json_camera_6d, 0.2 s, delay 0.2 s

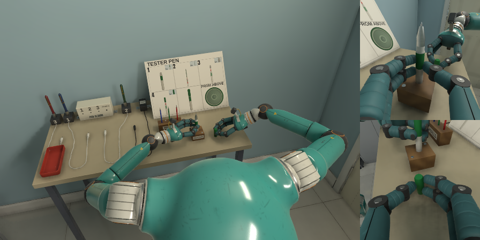R 181 53 1250, -84 39 37, 5 -63 78, 9, tips 0 -15 145, 12 13 146, -12 11 146. L 72 26 1232, 87 -31 39, 50 52 -70, 7, tips 0 11 144, 12 -12 146, -12 -12 146. Base. Camera 863, -6 -78 -62
{"right": {"position": [0.181, 0.053, 1.250], "rotation": [-0.536, -0.674, -0.509, 0.053, -0.629, 0.776], "gripper": 0.009, "thumb": [0.000, -0.015, 0.145], "index": [0.012, 0.013, 0.146], "middle": [-0.012, 0.011, 0.146]}, "left": {"position": [0.072, 0.026, 1.232], "rotation": [-0.014, -0.799, -0.601, 0.498, 0.515, -0.698], "gripper": 0.007, "thumb": [0.000, 0.011, 0.144], "index": [0.012, -0.012, 0.146], "middle": [-0.012, -0.012, 0.146]}, "base": [0.000, 0.000, 0.000]}

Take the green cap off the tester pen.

{"right": {"position": [0.181, 0.054, 1.251], "rotation": [-0.536, -0.674, -0.508, 0.053, -0.628, 0.776], "gripper": 0.009, "thumb": [0.000, -0.014, 0.145], "index": [0.012, 0.013, 0.146], "middle": [-0.012, 0.012, 0.146]}, "left": {"position": [0.072, 0.026, 1.232], "rotation": [-0.013, -0.800, -0.600, 0.498, 0.515, -0.697], "gripper": 0.000, "thumb": [0.000, -0.023, 0.121], "index": [0.012, 0.017, 0.130], "middle": [-0.012, 0.018, 0.130]}, "base": [0.000, 0.000, 0.000]}
